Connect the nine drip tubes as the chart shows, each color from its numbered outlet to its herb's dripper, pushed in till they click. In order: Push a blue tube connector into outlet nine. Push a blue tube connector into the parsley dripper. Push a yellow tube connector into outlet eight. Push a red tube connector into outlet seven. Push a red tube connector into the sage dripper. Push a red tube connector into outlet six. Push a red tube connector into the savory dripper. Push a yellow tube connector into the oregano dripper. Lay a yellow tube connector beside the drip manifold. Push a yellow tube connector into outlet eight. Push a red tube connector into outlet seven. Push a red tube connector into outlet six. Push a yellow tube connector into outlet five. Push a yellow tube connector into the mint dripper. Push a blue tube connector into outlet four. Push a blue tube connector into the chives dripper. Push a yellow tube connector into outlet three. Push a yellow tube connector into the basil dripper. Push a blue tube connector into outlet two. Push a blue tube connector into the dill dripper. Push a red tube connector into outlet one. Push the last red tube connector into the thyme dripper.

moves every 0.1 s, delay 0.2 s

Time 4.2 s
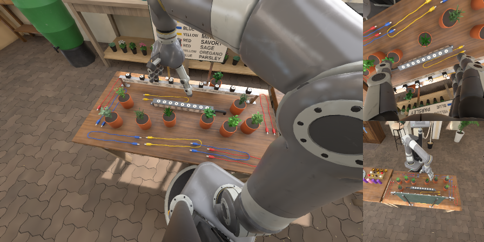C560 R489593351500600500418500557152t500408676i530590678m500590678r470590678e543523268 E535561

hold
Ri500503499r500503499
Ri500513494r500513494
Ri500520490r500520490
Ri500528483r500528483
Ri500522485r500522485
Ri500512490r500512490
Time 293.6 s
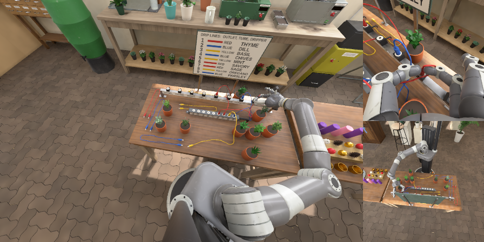C560 R645678403465559573589496546006t500482659i530601674m500511661r470599674e642639258 E535561

Rt500494500i500509493m500511501r500512491
Rt500498499m500508500
Rr500503497
R501500498m500503501
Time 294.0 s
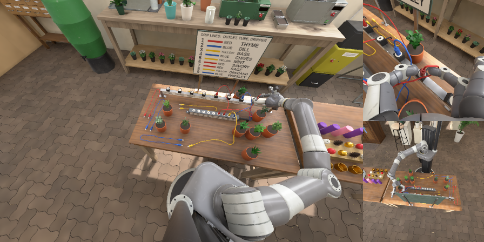C560 R644678403465558573589495546024t500475659i530622659m500522660r470622660e642639258 E535561

R503499495m500501501
R505496490m500500501r500503497
R508491484m500499501
R510483478m500497500
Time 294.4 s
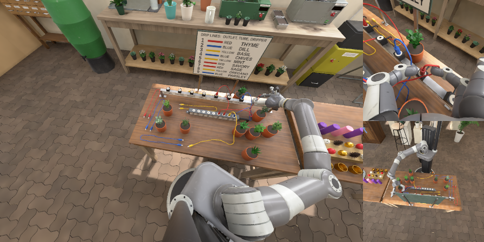C560 R645678402465558573589495546028t500475658i530625657m500526660r470622660e642639255 E535561

R511474474m500497500
R507470474499501499500
R498473475496504498500e506479472
R485480477493507497500m500499500e506470472
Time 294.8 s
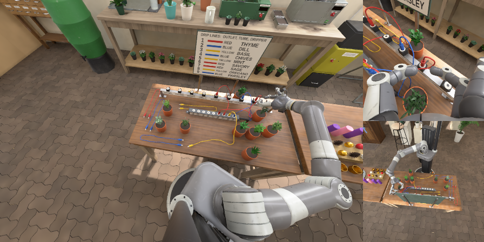C560 R649671393465558573589495546026t500475658i530625657m500524660r470622659e644636248 E535561

R473488479491510496500
R465494481490512495500
R462496482489512495500
R462497482488512496500
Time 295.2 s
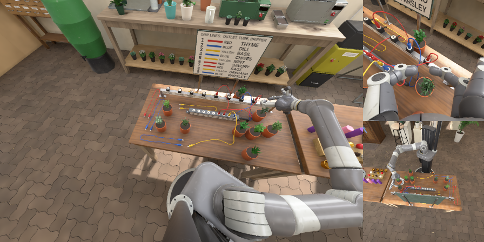C560 R643662383476566571593495536025t500475658i530625657m500523660r470622659e646622236 E535561

R462497482487513497500e491437509
R462497482487513498500
R462496483488513498500
R462496483487513498500
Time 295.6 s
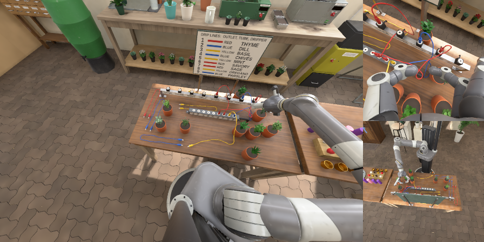C560 R625661374496580560599493516025t500475658i530625657m500523660r470622659e643588237 E535561

R463497483487513498500e475449529
R463498484487513499500e474457529
R464498484487513500500
R463498484487513501500
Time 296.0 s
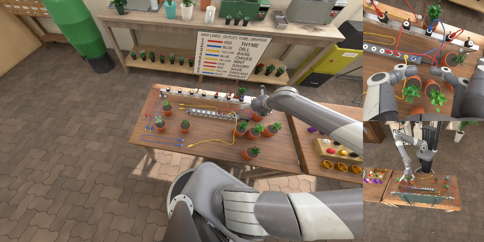C560 R611660366508588546600491499025t500475658i530625657m500523660r470622659e635570245 E535561

R463499484487513502500
R463499484487513502500
R463499484487513502500e475483529
R463499485487513503500
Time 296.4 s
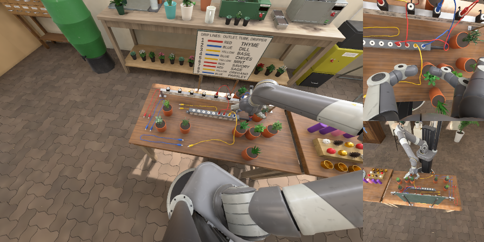C560 R596659358515595527598490480025t500475658i530625657m500523660r470622659e622554257 E535561

R463499485487513504500
R463499485488513505500
R463499484488513505500
R464500484488513506500
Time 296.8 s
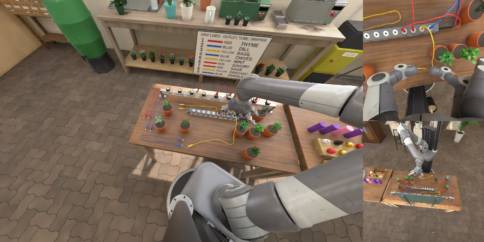C561 R578659350514599504591488460025t500475658i530625657m500523660r470622659e609546270 E535561

R464501484488513507500
R465506485488514507500e495508520
R467512486489514507500e500513522
R469519487489513508500e509521522
